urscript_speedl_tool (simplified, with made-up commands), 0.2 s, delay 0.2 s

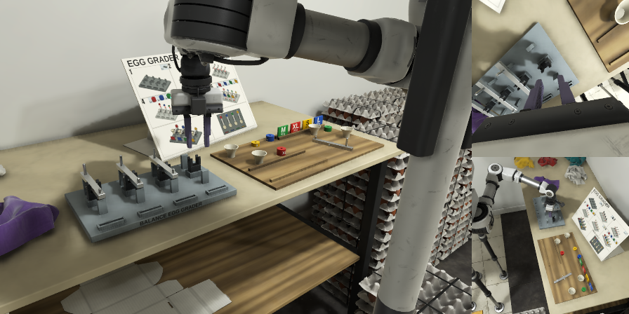R -85 310 820, 0 100 0, 98 0 20, 29. Base. Camera 423, 0 39 92, 100 -1 0

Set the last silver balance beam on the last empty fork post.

speedl(in_tool([0.167, 0.171, 0.007, -0.03, 0.01, 1.27]), a=5)
rq_move(187)
set_base([0.000, 0.000, 0.00])
